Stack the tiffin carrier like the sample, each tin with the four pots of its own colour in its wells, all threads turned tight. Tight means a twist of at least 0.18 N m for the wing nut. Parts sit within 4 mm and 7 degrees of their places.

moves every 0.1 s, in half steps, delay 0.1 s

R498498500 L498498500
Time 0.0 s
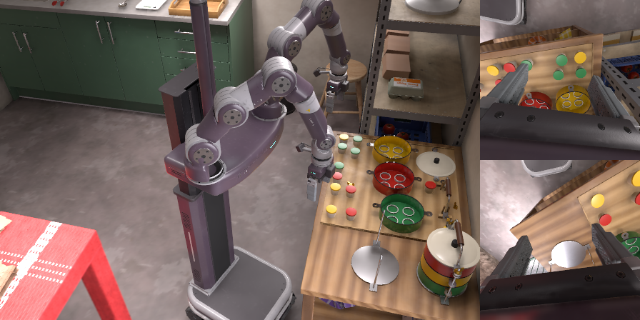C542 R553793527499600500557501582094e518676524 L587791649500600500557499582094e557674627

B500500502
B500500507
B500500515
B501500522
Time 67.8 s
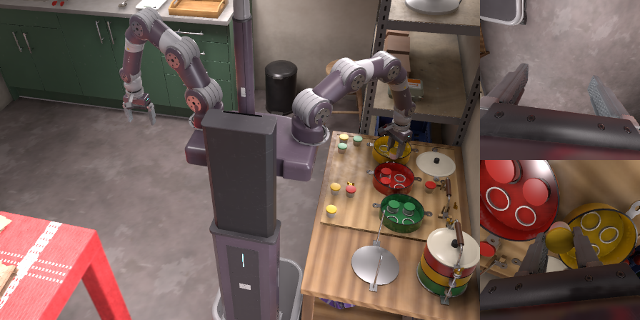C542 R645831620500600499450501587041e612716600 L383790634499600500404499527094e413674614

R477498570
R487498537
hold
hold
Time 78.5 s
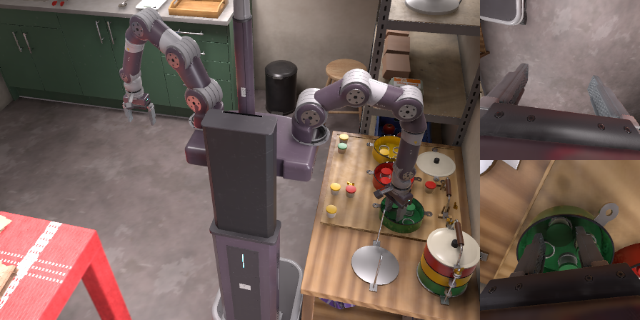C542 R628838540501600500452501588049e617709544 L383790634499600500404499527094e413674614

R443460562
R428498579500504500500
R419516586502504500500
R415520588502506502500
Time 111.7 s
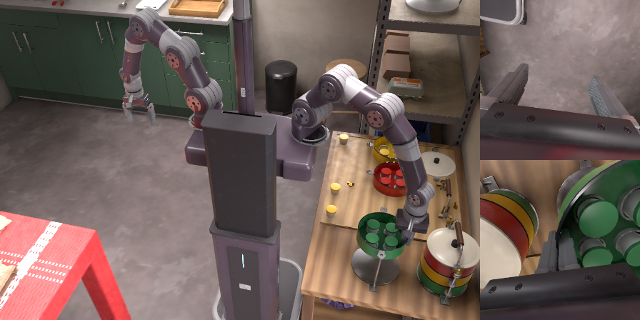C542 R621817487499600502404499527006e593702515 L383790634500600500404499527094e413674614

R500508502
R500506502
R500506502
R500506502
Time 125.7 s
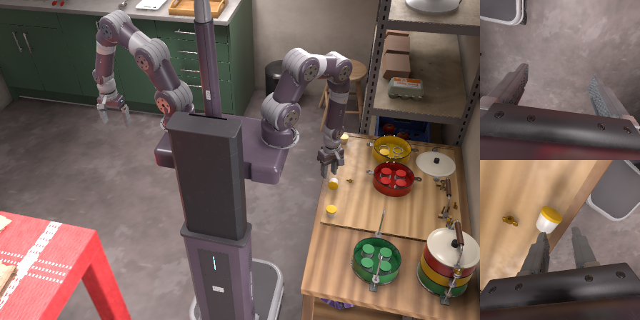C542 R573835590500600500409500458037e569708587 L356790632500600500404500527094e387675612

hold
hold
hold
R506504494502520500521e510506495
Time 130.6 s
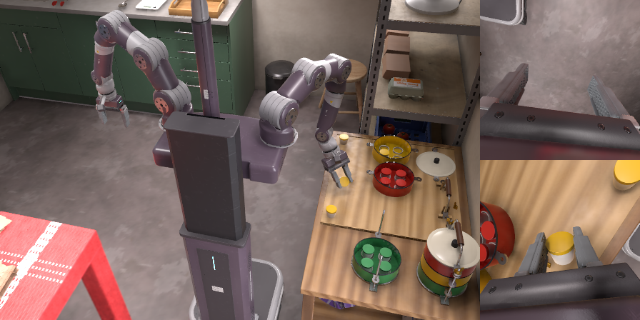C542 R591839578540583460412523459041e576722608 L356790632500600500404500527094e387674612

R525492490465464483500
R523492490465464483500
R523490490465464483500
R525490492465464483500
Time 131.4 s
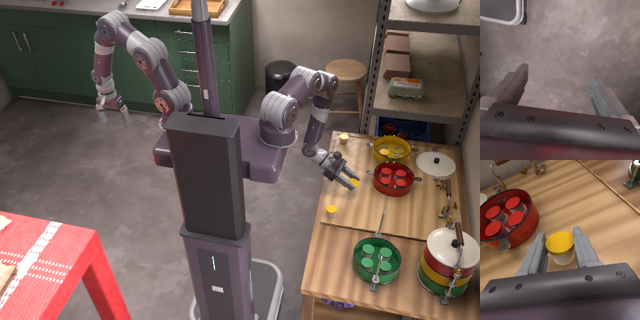C542 R601838575579545458452503412041e566746614 L356790632500600500404500527094e387674612

R504530496490488495500
R502514498
hold
hold
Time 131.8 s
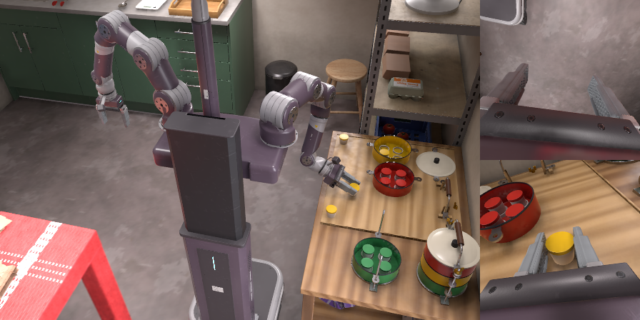C542 R602842574582542461457499410041e565752613 L356790632500600500404500527094e387674612

hold
R500502500
R502508500
R502510498
R500510498
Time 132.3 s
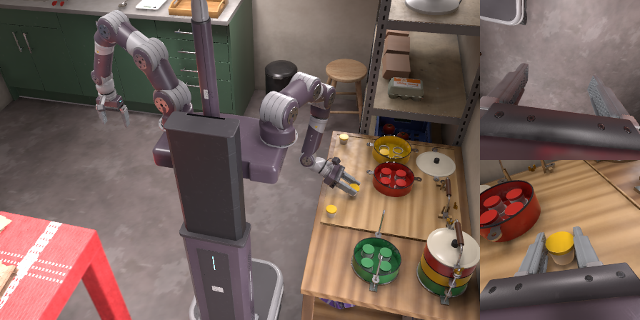C542 R602844575582542460457500410041e565753613 L356791632500600500404500527094e387674612

R500510498
R500512498
R500500498
hold
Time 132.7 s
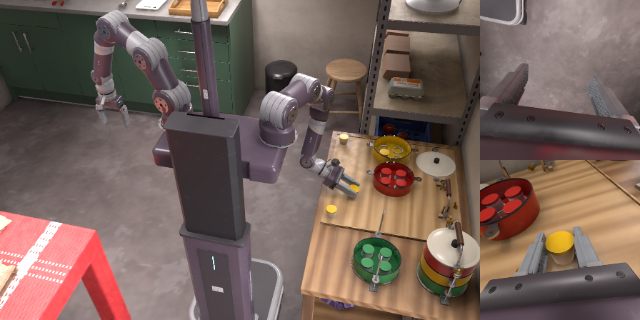C542 R601845575582541461457500410041e565755612 L356791632500600500404500527094e386674612

hold
hold
hold
hold
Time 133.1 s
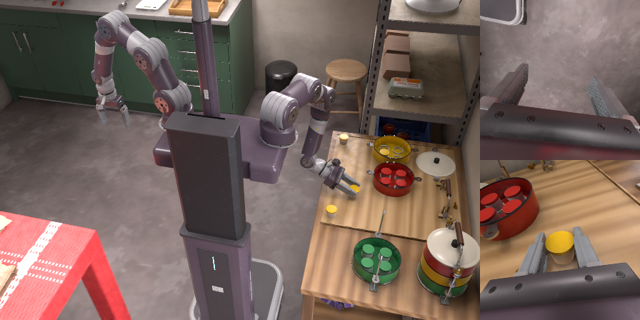C542 R602845574582542461457500410041e565755612 L356790632500600500404499527094e387674612

R500498500500500500517
hold
hold
R500500498
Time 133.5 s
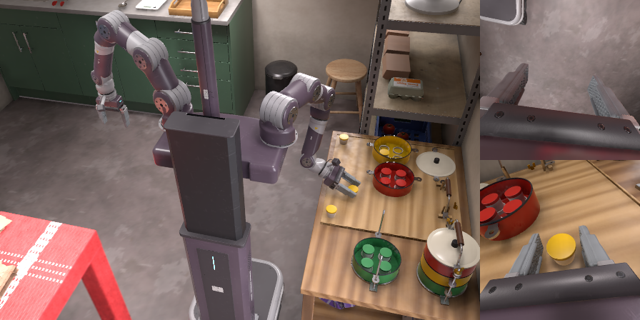C542 R602845575582542461457500410058e565754612 L356790632500600500404500527094e387674612

hold
R494496500
R488492503
R481490509
R477488510
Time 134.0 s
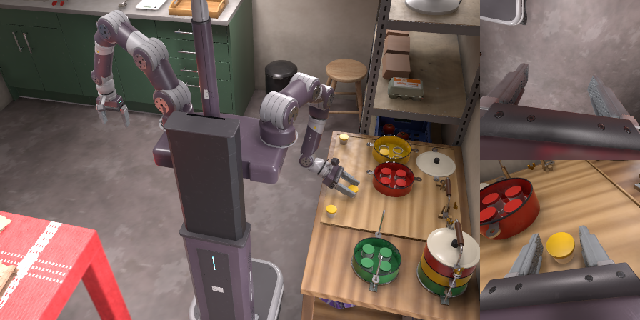C542 R601844575582542461457499410058e564754614 L356790632500600500404500527094e387674612

R475486510
R475486510
R480472503504502504500
R487454489507506509503
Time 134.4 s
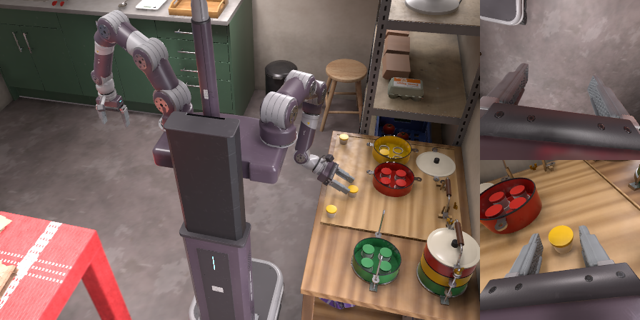C542 R595841578582542461457500410058e557749619 L356791632500600500404500527094e387674612

R484464471518514521500
R475488454531520536500
R468504444537524545500
R462508441539526547503
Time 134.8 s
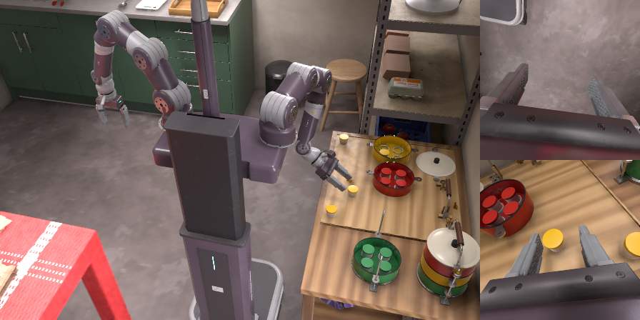C542 R591835573571559461449505414058e564737617 L356791632500600500404500527094e387674612

R462508445539526545503
R460506447541526547500
R458504447541526547500
R460504447539526547500
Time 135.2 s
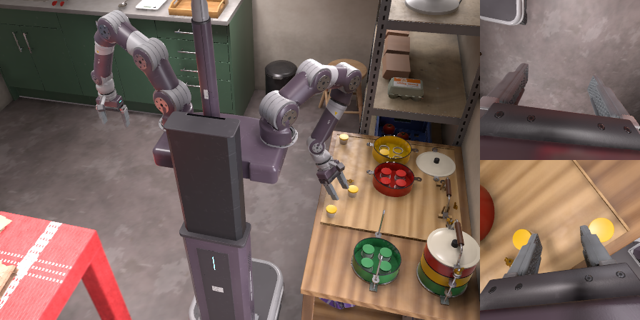C542 R582837562538588473431508428061e585723592 L356790632500600500404500527094e386674612

R463502451537526545500
R467500457535522541500
R478498470524514526500
R491500485509506511500
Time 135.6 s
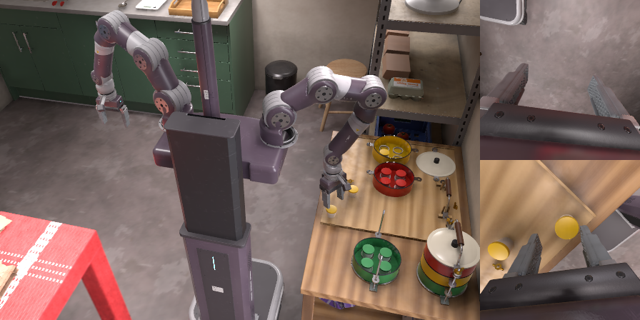C542 R572837551502600498416501445061e594714549 L356790632500600500404500527094e386674612

R500500498
hold
hold
hold
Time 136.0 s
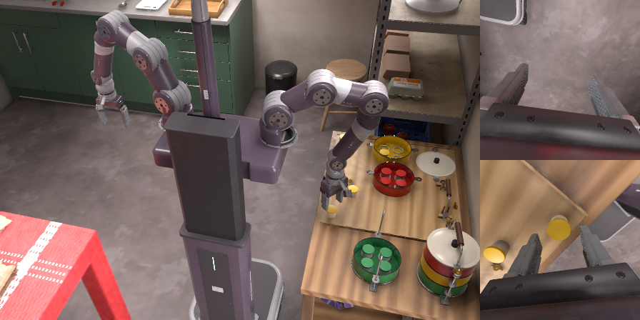C542 R572837551500600500416500446061e594714548 L356790632500600500404500527094e387674612

R500522500 Le506504496
R502544502
R502550502
R502542502
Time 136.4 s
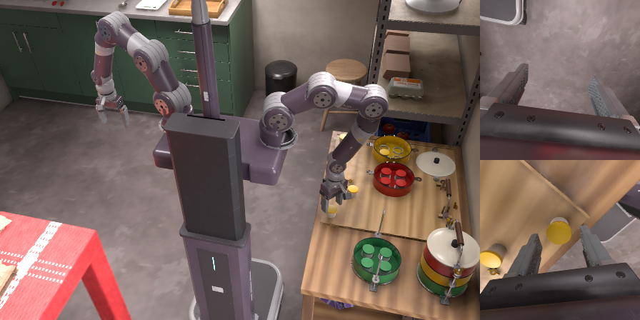C542 R572842551499600500416500446061e594719549 L356791632500600500404500527094e387675612

R500526502
hold
hold
hold
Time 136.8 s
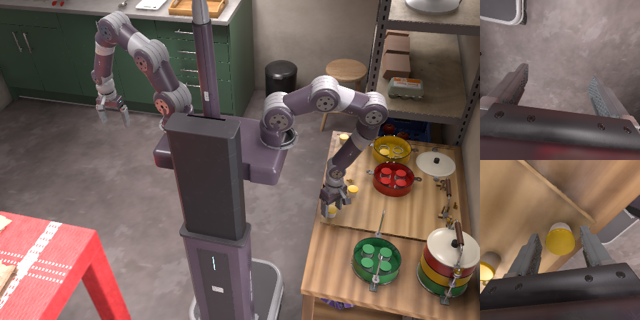C542 R572848551500600500416500446061e595725549 L356790632500600500404499527094e387675612

R500500500502498498476
hold
R500498500500500500500
hold
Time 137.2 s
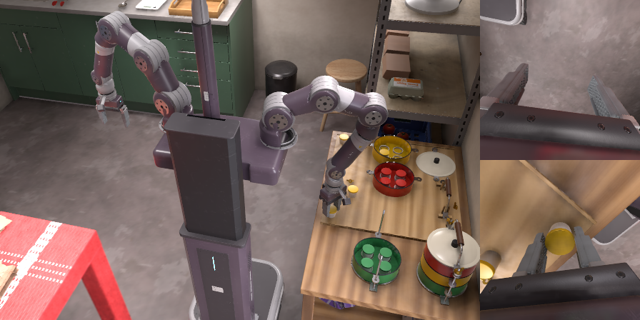C542 R572848551500600501416501445041e595725548 L356790632500600500404500527094e387675612

R502494500
R502474502
R507450509
R522444532
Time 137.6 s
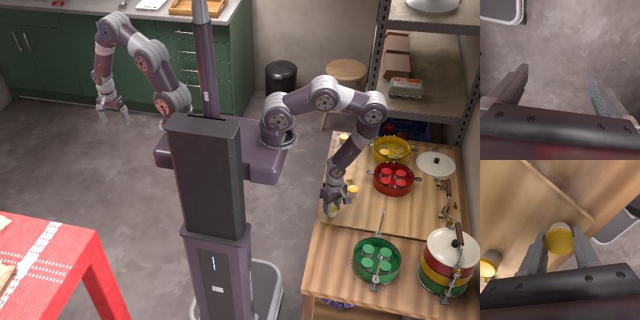C542 R572844552500600501416501446041e595719550 L356790632500600500404499527094e387675612

R538448557
R545454569
R547458570
R540466559
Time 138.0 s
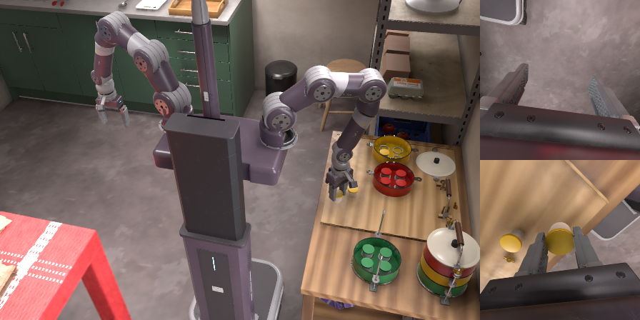C542 R581833563500600500416500446041e592706567 L356790632500600500404499527094e387675612

R531476542
R516486521
R506494506
hold
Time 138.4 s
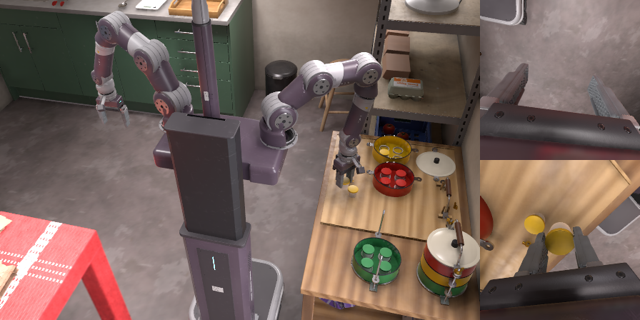C542 R586829571500600500416500446041e591702572 L356790632500600500404499527094e387675612

hold
hold
B506494500
B517484500
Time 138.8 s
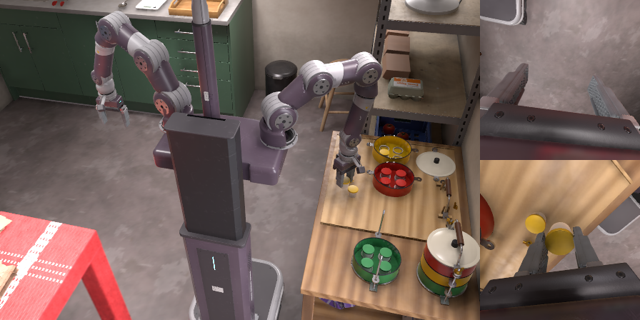C542 R587828571501600501416501446041e592702572 L357791632500600500404500527094e388675612

B528474500
B536467500
B540462500
B539463499
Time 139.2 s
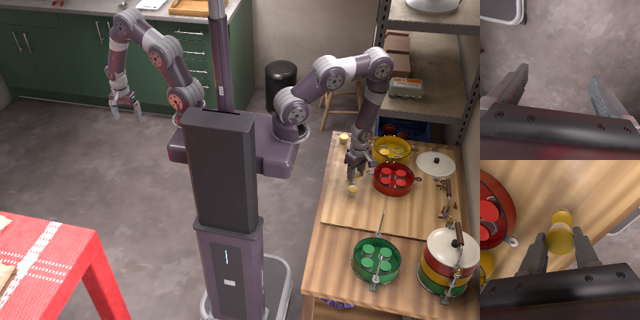C542 R604829582500600500416500446041e608702583 L374790643500600500404499527094e405675622

B533468499
B524477500
B514487500
hold
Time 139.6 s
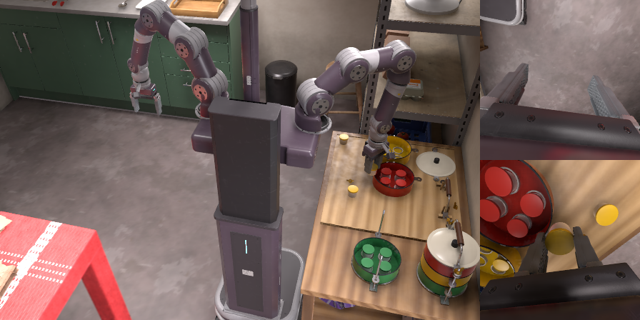C542 R618829590500600500416500446041e622702590 L389790651499600500404499527094e418675630

hold
hold
hold
hold
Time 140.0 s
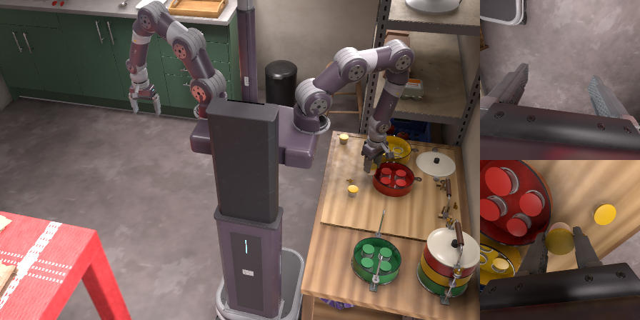C542 R616828589501600501416501446041e622702590 L387791650500600500404500527094e418675630

hold
hold
hold
hold
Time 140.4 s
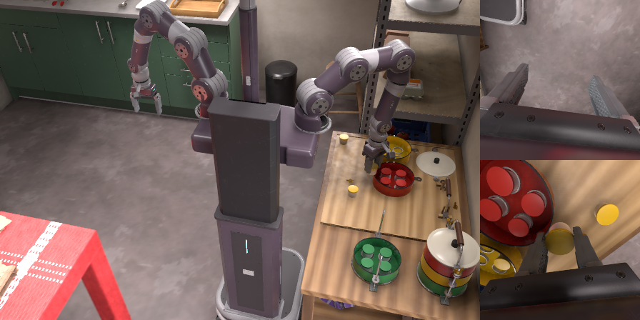C542 R617829589500600500416500446041e622702590 L388790651499600500404499527094e418675630

R521500520
R547502546500502500500
R567502565500504500500
R583502578500504500500
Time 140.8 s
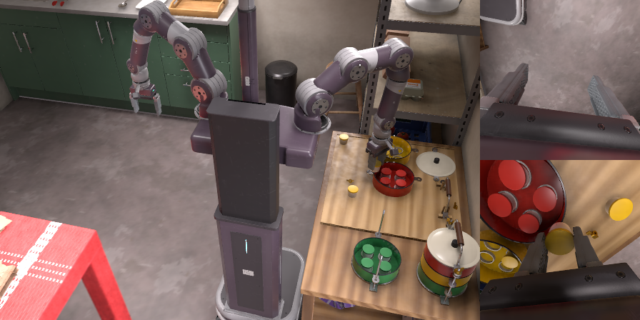C542 R624829595500600500415500447041e621702594 L387790651500600500404500527094e418675630

R588504585500504500500
R586504585502504498500
R586502585502504498500
R581500578
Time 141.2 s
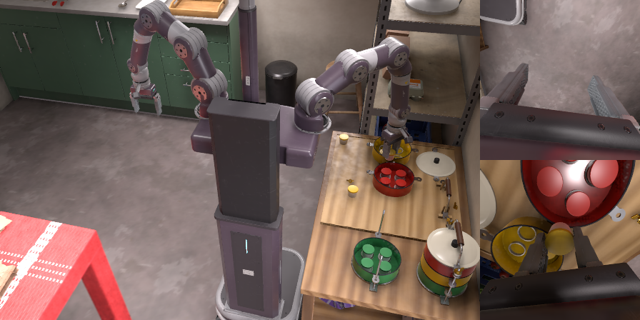C542 R643831613500600500414500449041e621706603 L387790651500600500404500527094e418675630

R567500565502502498500
R547500546502504498500
R524500522
hold
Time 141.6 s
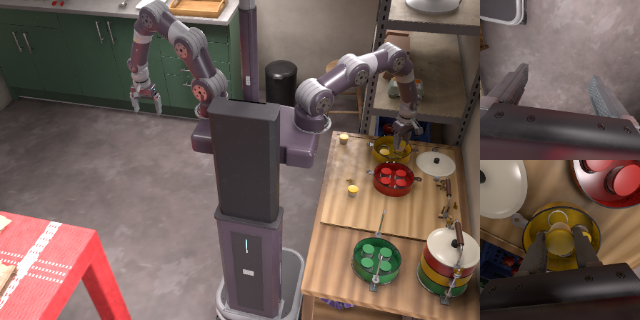C542 R656831626500600500413500451041e622714609 L388790651500600500404500527094e418675630

hold
hold
hold
hold
R500524500
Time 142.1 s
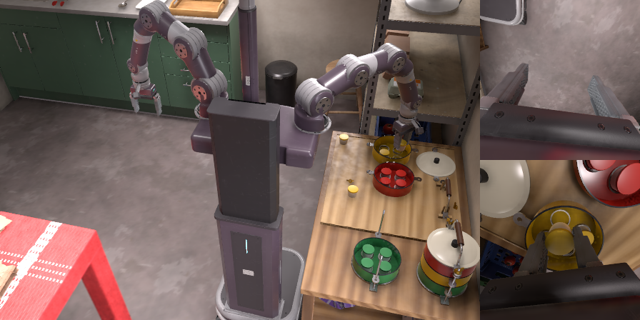C542 R656831626501600500413501451041e622715609 L387790651500600500404500527094e418675630

R500548498
R500556498
R500552498
R498544498
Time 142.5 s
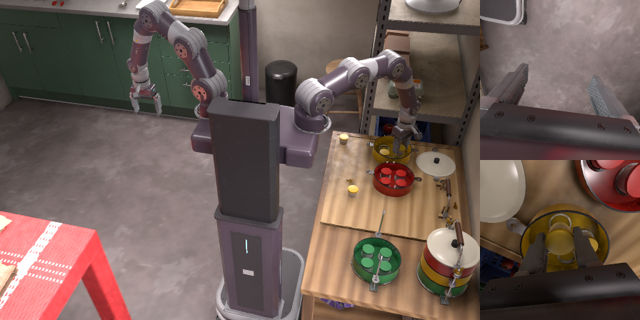C542 R656841626500600500413500451041e623726610 L388790651500600500404500527094e418675630

R498534498
R498518498
hold
hold
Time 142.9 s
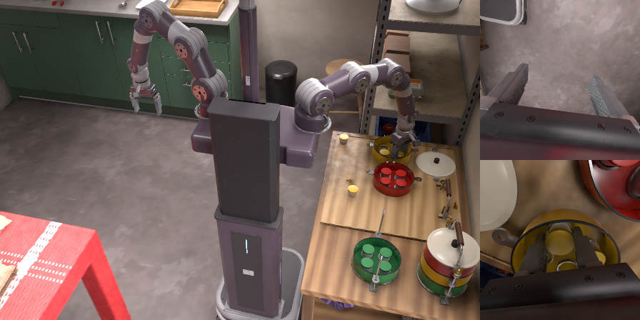C542 R656847626500600500413501451041e623730610 L388790651500600500404499527094e418675630

hold
hold
R500498500500500500510
R500498500500500500508
hold
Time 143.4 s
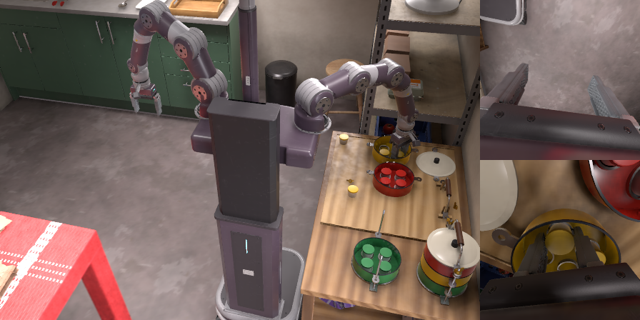C542 R656847626500600500413500451050e623730610 L387790651500600500404499527094e418675630

hold
R498484498
R498458498
R483444509500498500511
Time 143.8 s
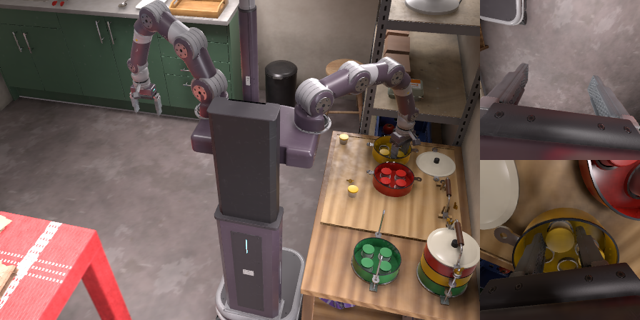C542 R656843626501600500413501451049e623726610 L388790651499600500404499527094e418675630

R454446527
R429462543500498502500
R412484554500498502500
R403498561500498502500
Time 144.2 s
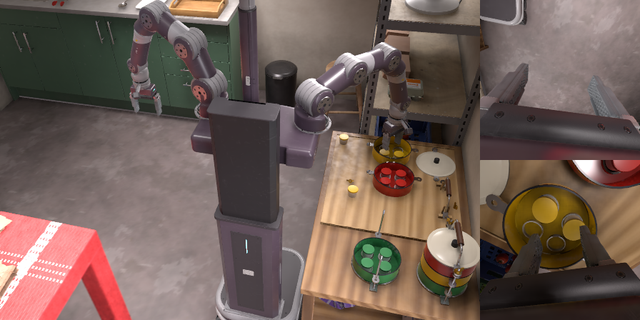C542 R645835633501600500413501450060e619717615 L387790651499600500404499527094e418675630

R401504561500496502500
R399506559
R401504559
R401504559500496502500
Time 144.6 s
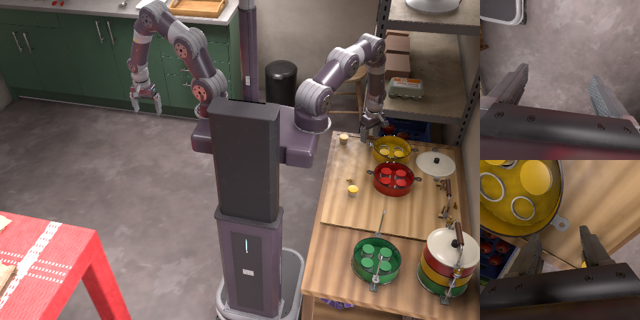C542 R625836646501600500414500449060e608714627 L387790651499600500404499527094e418675630

R406504557
R418504548
R437502536502498502500
R460502521
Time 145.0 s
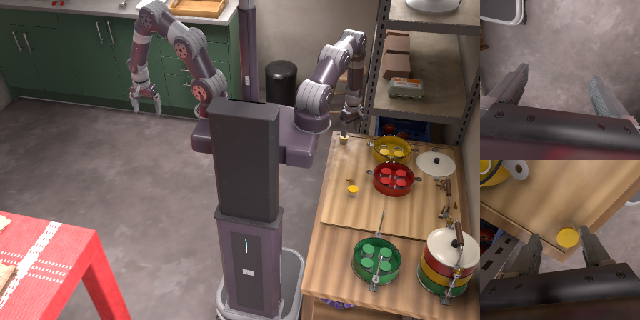C542 R606837658500600499415500447060e595714638 L387791651500600500404500527094e418675630

R483500509
hold
hold
hold
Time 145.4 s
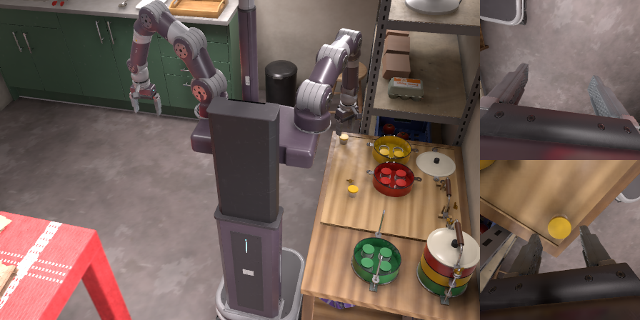C542 R603837660500600500416500446060e591714640 L387790651500600500404500527094e418675630

R500500498
R500504498
R502522498
R502540496
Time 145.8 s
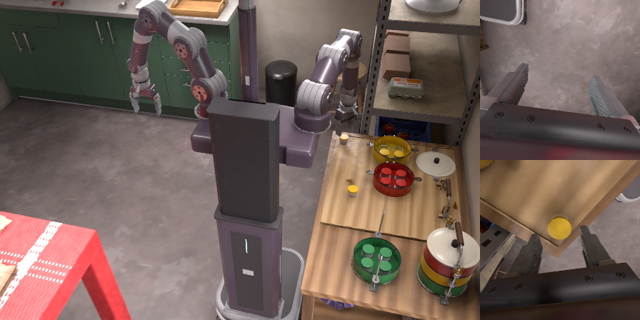C542 R603838660500600500416500446060e591714640 L387791651500600500404500527094e418675630

R502548496
R502542498500498498500
R502524498
R500506498
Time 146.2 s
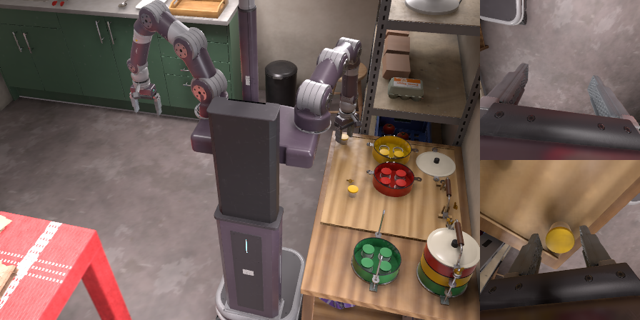C542 R603848660500600499416500446060e592724642 L387790651500600500404500527094e418675630

hold
hold
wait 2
R502498498
hold
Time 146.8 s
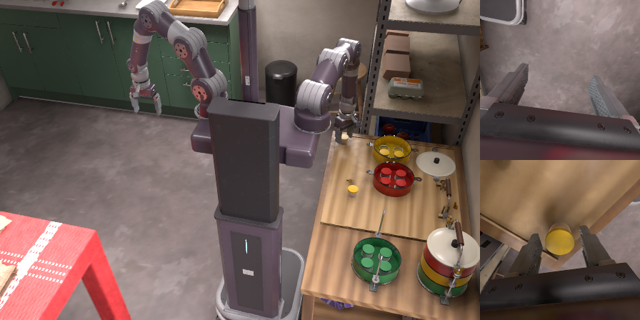C542 R603848660500600499416500446060e592724642 L387791651500600500404500527094e418675630

R502498496
hold
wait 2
R500500500500500500477
hold
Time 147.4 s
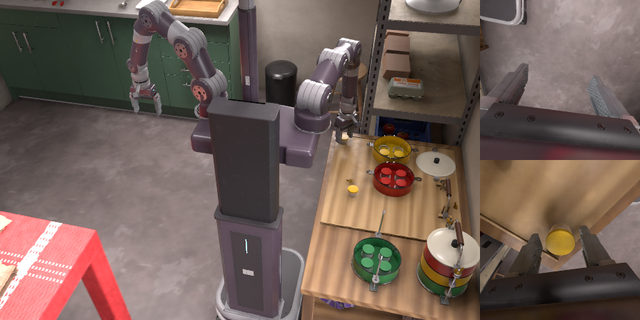C542 R603848660500600499416500446060e592724641 L387791651500600500404500527094e418675630

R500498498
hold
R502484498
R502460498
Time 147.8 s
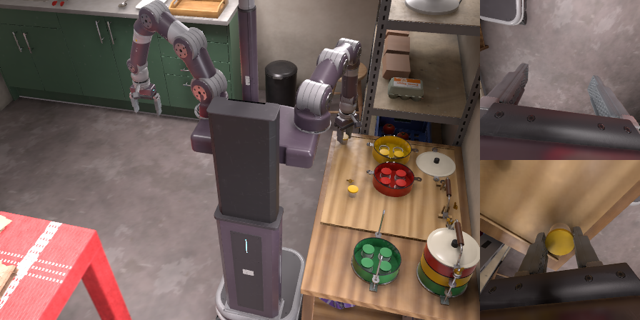C542 R603848660500600499416500446041e592723641 L387791651500600500404500527094e418675630

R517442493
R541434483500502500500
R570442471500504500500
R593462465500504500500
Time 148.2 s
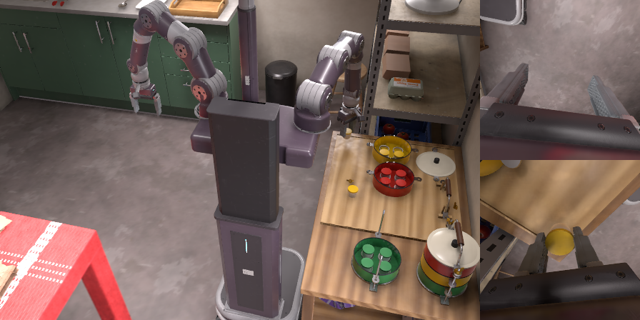C542 R607837658501600500416501446042e594714639 L387791651500600500404500527094e418675630

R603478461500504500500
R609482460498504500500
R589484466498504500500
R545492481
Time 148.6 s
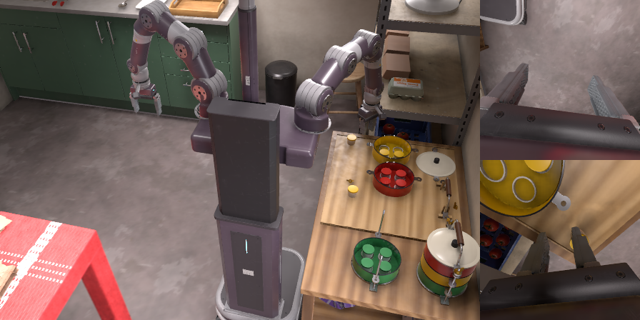C542 R628831651500600500414500449037e606711629 L387790651500600500404500527094e418675630

hold
hold
R494500500500500500523
R475506508500498500500
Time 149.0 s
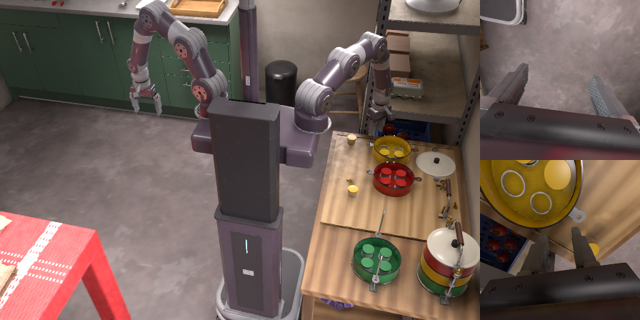C542 R634830649500600500414500450037e609712626 L387790651500600500404500527094e418675630

R449516518
R424522530500496500500
R411526536502494500500
R422524530
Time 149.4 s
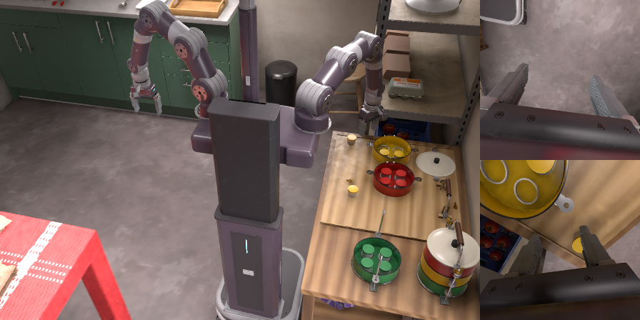C542 R622834654500600499415500448060e601713634 L388790651499600500404499527094e418675630

R442516520500498500500
R469508510500498500500
R492502501
hold
